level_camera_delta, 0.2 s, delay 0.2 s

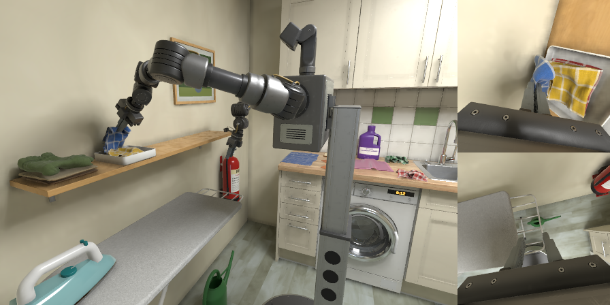R 1 350 1397, -33 94 12, 43 3 90, 36. L -466 131 1025, -64 70 31, 63 71 -31, 3. Base. Camera 1451, 0 23 97, 100 1 0

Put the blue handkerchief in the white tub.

R500500501 L521512489497500494497 B500500500
